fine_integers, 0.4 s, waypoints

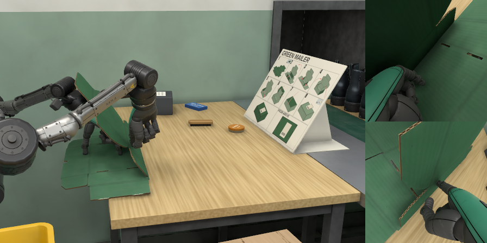R 514 -204 820, 23 -26 -94, -3 96 -28, 0, tips 33 78 94, 22 141 100, 6 40 64, -10 38 59, -22 38 55. L 433 -11 764, 6 -3 -100, -86 50 -7, 66, tips 16 10 123, 15 -97 125, 6 -43 74, -10 -40 66, -22 -39 60. Base. Camera 231 -1189 1211, 34 89 -29, 93 -36 0
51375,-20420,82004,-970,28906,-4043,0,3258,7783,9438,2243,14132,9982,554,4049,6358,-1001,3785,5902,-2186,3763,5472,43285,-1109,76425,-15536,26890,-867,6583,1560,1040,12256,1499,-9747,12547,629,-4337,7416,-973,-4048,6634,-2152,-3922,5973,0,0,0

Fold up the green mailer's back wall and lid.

50045,-20144,82257,-193,29409,-6181,0,3265,7784,9433,2763,13778,10348,550,4045,6398,-990,3703,5947,-2161,3781,5466,43297,-937,75812,-15619,26876,-723,5005,1654,738,12363,1451,-9077,12651,611,-4350,7395,-977,-4023,6594,-2097,-3915,5950,-9,7,2
